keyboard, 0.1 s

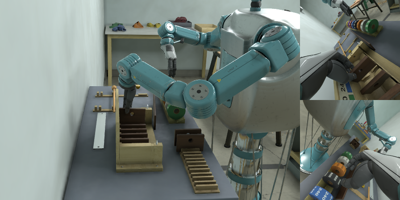R 112 427 1593, 0 100 0, 10 0 -100, 40, tips 15 19 124, 24 74 125, 6 74 125. L -76 470 1208, -12 99 -1, 7 0 -100, 6, tips 16 -36 124, 24 -58 125, 6 -57 125. Base. Camera 601, 1 34 94, 100 -3 0

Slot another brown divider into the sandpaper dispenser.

L> x6 thumb 0 4 2 index 1 -1 1 middle 0 -2 1
